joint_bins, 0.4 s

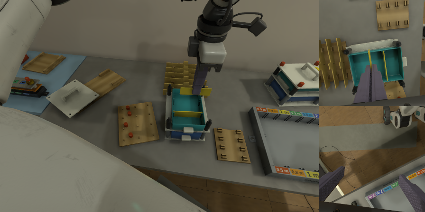R joints 139 88 -116 116 -78 109 -132, 329 -425 218, 0 0 -100, 30 95 0, 128. L joints 110 24 -104 91 -72 84 -2, 475 91 168, 0 0 -100, -91 -42 0, 2. Torso joints 332. Base. Head 29 52. Camera 136 36 494, 54 30 -78, 48 -88 0

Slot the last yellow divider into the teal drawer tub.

128 128 128 128 128 128 128 255 124 138 124 132 122 125 123 6 128 128 128 128 128 128
